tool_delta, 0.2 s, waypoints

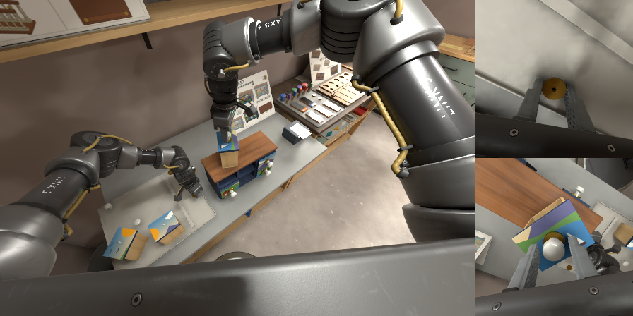R -37 424 414, 0 100 0, -20 0 -98, 40. L -217 780 345, 0 100 0, -82 0 57, 31. Base. Camera 796, 0 81 59, 100 0 0

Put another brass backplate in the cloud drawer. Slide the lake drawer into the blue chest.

R501500502500500500460 L500499500500500500469 B500500500
